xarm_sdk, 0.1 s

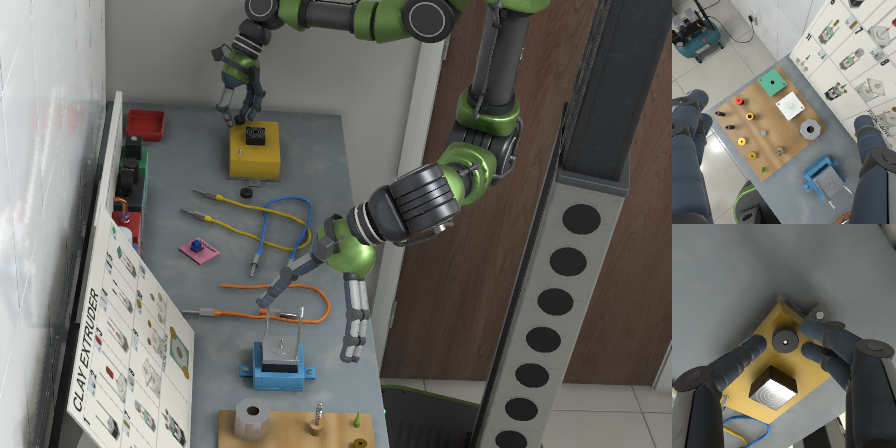R 569 -223 67, -3 -4 -100, -46 -89 5, 30, tips 0 -25 145, 12 23 147, -12 23 146. L 248 583 285, 23 51 -83, 91 -42 0, 126, tips 0 75 145, 12 -74 147, -12 -74 147. Base. Camera 91 1661 1281, 10 -79 -60, -97 -21 12
right.set_servo_cartesian([568.9, -223.2, 67.1, 177.3, 0.3, -27.5])
right.set_gripper_position(204)
right.move_thumb(0.0, -24.6, 145.3)
right.move_index(11.5, 22.9, 146.5)
right.move_middle(-11.5, 22.7, 146.5)
left.set_servo_cartesian([248.2, 583.3, 284.6, -179.9, -33.9, 65.1])
left.set_gripper_position(850)
left.move_thumb(0.0, 75.2, 145.4)
left.move_index(11.5, -74.1, 146.5)
left.move_middle(-11.5, -74.1, 146.5)
base.move(0.0, 0.0, 0.0)

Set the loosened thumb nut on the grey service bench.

right.set_servo_cartesian([568.8, -223.3, 64.4, 177.6, 0.1, -34.0])
right.set_gripper_position(206)
right.move_thumb(0.0, -24.7, 145.2)
right.move_index(11.5, 22.5, 146.7)
right.move_middle(-11.5, 22.6, 146.4)
left.set_servo_cartesian([248.6, 583.2, 284.5, -180.0, -33.9, 65.1])
base.move(0.1, 0.0, 0.0)
